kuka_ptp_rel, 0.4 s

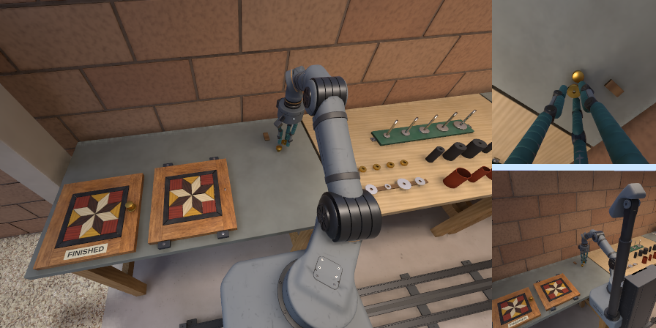R joints 39 -35 59 61 -19 70 -17, 665 -135 53, 0 0 -100, 11 99 0, 29. Torso joints 781. Base. Head -10 52. Camera 14 156 768, 61 -11 -79, -17 -99 0

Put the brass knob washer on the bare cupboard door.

PTP_REL {A1 4.57, A2 -16.39, A3 -9.63, A4 20.29, A5 4.63, A6 -13.16, A7 31.26}
GRIP(24.0)
